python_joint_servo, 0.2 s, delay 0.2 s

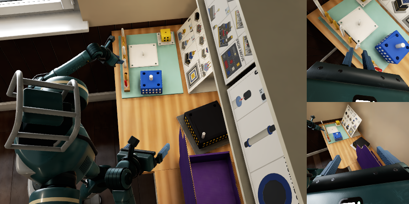R joints 84 38 -31 128 -90 89 9, 364 -61 516, 46 69 -56, 89 -32 33, 110. L joints -41 29 57 120 -136 71 12, 240 599 121, 47 34 -81, 59 -81 0, 28. Torso joints 410. Base. Camera 357 -547 1623, 2 51 -86, 100 -7 -1
right.servo_j([1.460, 0.656, -0.541, 2.239, -1.568, 1.552, 0.149])
right.gripper.move(0.110)
left.servo_j([-0.722, 0.499, 0.994, 2.090, -2.369, 1.239, 0.205])
left.gripper.move(0.028)
torso.move(0.410)
base.move(0.000, 0.000, 0.000)

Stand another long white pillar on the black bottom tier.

right.servo_j([1.462, 0.656, -0.541, 2.237, -1.567, 1.553, 0.149])
left.servo_j([-0.708, 0.505, 0.965, 2.064, -2.391, 1.213, 0.195])
